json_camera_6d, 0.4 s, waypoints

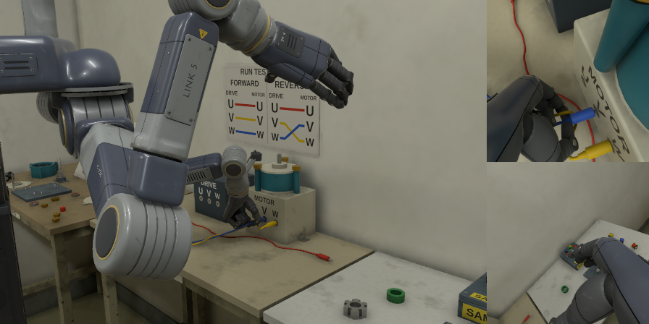R 99 -126 749, 18 36 92, 96 15 -24, 96, tips 15 -12 123, 21 106 124, 4 106 125, -13 107 122, -28 104 102. L 36 188 1385, 58 79 18, 60 -28 -75, 0, tips 17 -38 104, 19 -52 108, 6 -44 67, -9 -40 59, -21 -39 54. Base. Camera 1299, -3 -97 -22
{"right": {"position": [0.099, -0.126, 0.749], "rotation": [0.225, -0.921, 0.318, 0.958, 0.151, -0.243], "gripper": 0.096, "thumb": [0.015, -0.012, 0.123], "index": [0.021, 0.106, 0.124], "middle": [0.004, 0.106, 0.125], "ring": [-0.013, 0.107, 0.122], "little": [-0.028, 0.104, 0.102]}, "left": {"position": [0.036, 0.188, 1.385], "rotation": [0.545, -0.541, 0.640, 0.604, -0.276, -0.748], "gripper": 0.000, "thumb": [0.017, -0.038, 0.104], "index": [0.019, -0.052, 0.108], "middle": [0.006, -0.044, 0.067], "ring": [-0.009, -0.040, 0.059], "little": [-0.021, -0.039, 0.054]}, "base": [0.000, 0.000, 0.000]}

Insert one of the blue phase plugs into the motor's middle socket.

{"right": {"position": [0.099, -0.126, 0.750], "rotation": [0.224, -0.921, 0.318, 0.958, 0.149, -0.244], "gripper": 0.096, "thumb": [0.015, -0.012, 0.123], "index": [0.021, 0.106, 0.124], "middle": [0.004, 0.106, 0.125], "ring": [-0.013, 0.107, 0.122], "little": [-0.028, 0.104, 0.102]}, "left": {"position": [0.039, 0.186, 1.388], "rotation": [0.545, -0.542, 0.639, 0.603, -0.276, -0.748], "gripper": 0.001, "thumb": [0.020, -0.060, 0.089], "index": [0.024, -0.030, 0.090], "middle": [0.006, -0.045, 0.063], "ring": [-0.010, -0.041, 0.056], "little": [-0.021, -0.040, 0.052]}, "base": [0.000, 0.000, 0.000]}
